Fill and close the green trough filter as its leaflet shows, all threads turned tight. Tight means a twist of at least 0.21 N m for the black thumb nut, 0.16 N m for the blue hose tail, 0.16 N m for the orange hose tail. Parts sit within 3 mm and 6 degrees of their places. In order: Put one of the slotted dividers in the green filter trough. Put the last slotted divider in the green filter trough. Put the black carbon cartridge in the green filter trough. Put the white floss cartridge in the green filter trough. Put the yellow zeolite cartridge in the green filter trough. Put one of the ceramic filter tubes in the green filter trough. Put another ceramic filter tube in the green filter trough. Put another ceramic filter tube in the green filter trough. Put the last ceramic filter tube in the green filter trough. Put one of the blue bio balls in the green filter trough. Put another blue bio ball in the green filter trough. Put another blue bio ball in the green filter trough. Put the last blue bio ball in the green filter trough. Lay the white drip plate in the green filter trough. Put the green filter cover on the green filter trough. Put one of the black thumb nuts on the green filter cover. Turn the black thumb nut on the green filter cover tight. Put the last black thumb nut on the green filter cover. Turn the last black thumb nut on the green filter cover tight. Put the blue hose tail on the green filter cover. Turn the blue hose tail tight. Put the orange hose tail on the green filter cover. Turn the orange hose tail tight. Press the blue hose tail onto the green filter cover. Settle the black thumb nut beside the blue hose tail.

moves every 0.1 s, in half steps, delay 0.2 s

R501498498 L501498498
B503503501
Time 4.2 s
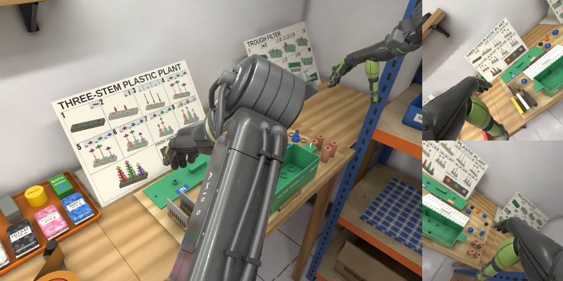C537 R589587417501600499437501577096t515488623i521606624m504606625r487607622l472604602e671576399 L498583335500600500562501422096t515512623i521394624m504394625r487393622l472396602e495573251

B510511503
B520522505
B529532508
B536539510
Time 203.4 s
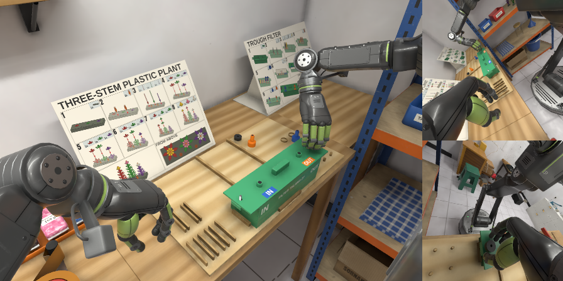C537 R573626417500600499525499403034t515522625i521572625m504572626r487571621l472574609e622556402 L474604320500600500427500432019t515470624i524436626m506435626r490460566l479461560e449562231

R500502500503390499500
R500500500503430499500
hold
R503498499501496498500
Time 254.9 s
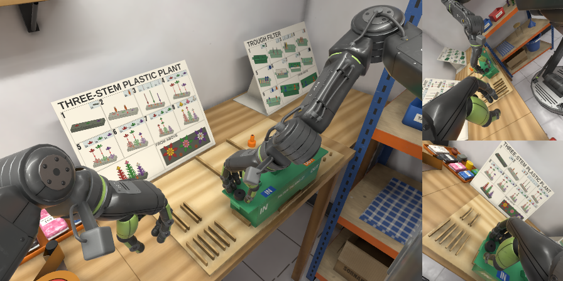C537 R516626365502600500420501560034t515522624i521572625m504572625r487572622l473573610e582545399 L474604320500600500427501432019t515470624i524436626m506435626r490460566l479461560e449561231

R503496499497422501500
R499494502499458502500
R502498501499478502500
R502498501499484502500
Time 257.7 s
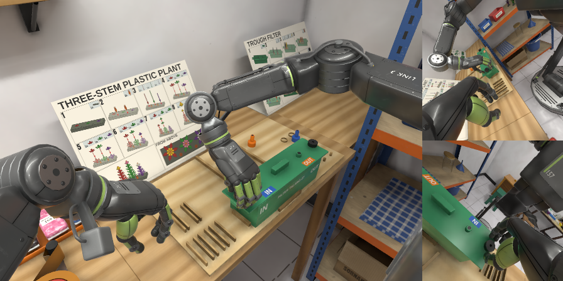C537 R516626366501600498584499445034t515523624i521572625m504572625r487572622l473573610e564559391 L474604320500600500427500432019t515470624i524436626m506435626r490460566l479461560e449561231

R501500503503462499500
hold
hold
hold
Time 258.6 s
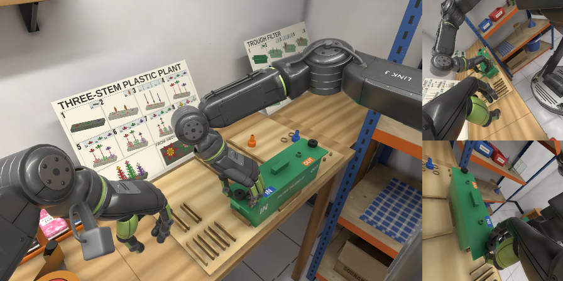C537 R516627366502600500600498491027t515526624i521568626m504568625r487569622l472569610e557557386 L474604320500600500427501432019t515470624i524436626m506435626r490460566l479461560e449560231

R504498500500502500500t500503500i500496500m500496500r500494500
R503498499500510500500t500497500i500501500m500495500
R503498499499550502500t500504499i500498499m500500499l500498500e514506512 Le498500504
R505500498499592502500t501511497i500494498m500499499
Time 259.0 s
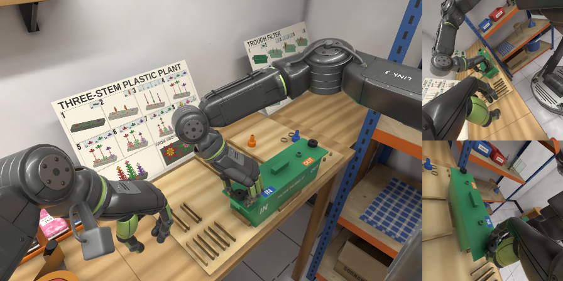C537 R516627367502600501599499489023t515528625i521565626m504566625r487562622l472564610e557557386 L474604320500600500427501432019t515470624i524436626m506435626r490460566l479461560e449560231

R506498501502614501500t502516496i500490498m500497499e553514537
R506498501500618500500t503517495m500496499
R507498499499618502500i499491498e580502545
R506498497499618502500i499490497r500499500
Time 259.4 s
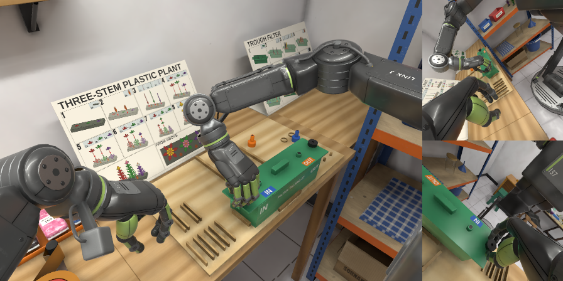C537 R516627366501600501571500430021t514529624i521565625m504565625r487561622l472562610e564559391 L474604320501600500427501432019t515470624i524436626m506435626r490460566l479461560e449560231

R506498497500618500500e597494539
R505498496499618502500 Le500508504
R504498497501614503500e591476522
R504498497499608502500
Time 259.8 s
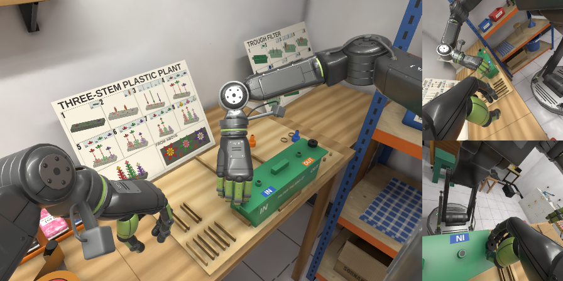C537 R516627366502600500493501400020t514530624i521565625m504565625r487560622l472562610e582559400 L474604320500600500427501432019t515470624i524436626m506435626r490460566l479461560e449560231

R502498496499588502500e550456504
R502498496499564502500
R501498498502552501500t505516496m500496499
R501498498502548501500t505514497i499491498e491440488
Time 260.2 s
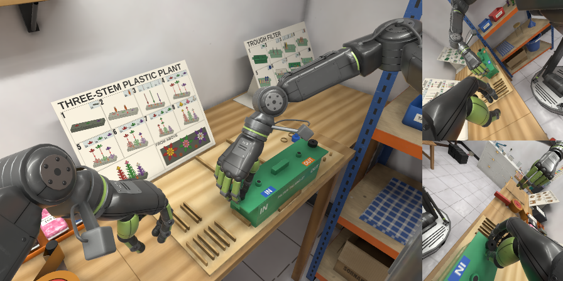C537 R517627366501600500429501429020t514530624i521565625m504565625r487560622l472562610e598552403 L474604320500600500427500432019t515470624i524436626m506435626r490460566l479461560e449561231

R502498496502546501500t504511497i499493498m500497499
R502498496499542502500t502511497e473434479
R503500495498538499500i500492498e487476491
R503500495498536499500m501498499
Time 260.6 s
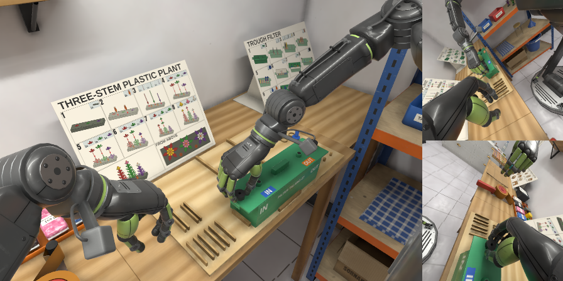C537 R516627366501600501409501458020t516529624i521565625m504564625r487560622l472562610e597538400 L474604320500600500427500432019t515470624i524436626m506435626r490460566l479461560e449561231

R502498496500536500500t503514496i500492498e526554519
R501498498500536500500t504515496i499492498m501497499e530570521
R503498499500538500500t505517495i499491497m500496498
R501500498502548501500e509564512
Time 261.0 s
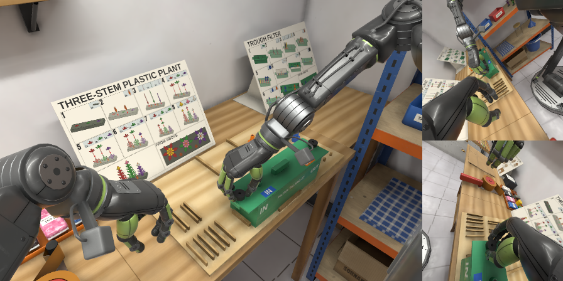C537 R516627365501600500402501483020t514529624i521564625m504565625r487560622l472562610e598539401 L474604320500600500427500432019t515470624i524436626m506435626r490460566l479461560e449561231

R500500500502572501500m500495498
R500498500500594500500
R500498500500610500500
R499498502502616501500e395532480
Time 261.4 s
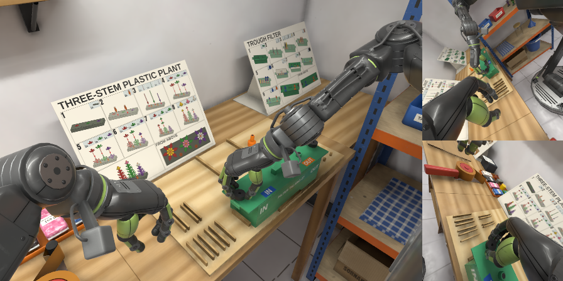C537 R516627365501600500403501526020t515530624i521565625m504565625r487560622l472562610e600553403 L474604320500600500427500432019t515470624i524436626m506435626r490460566l479461560e449561231

R499498502502618501500e386516468
R499498502503618499500e389512461
R499498502501618498500e392484451 Le499500502
R502498501501612498500e408460451
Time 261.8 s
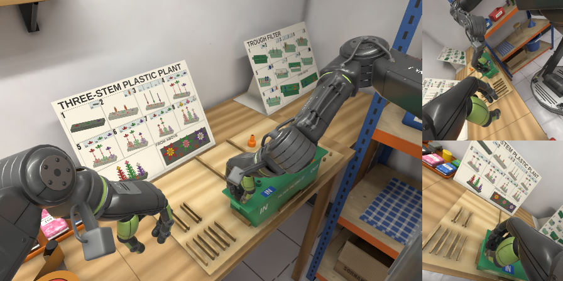C537 R516627365500600499455500589020t516530624i521564625m504565625r487560622l472562610e581560399 L474604320500600500427500432019t515470624i524436626m506435626r490460566l479461560e449562231

R504496502501572498500
hold
Rt502513497i500492498m500496499
Rt502511497i500493498
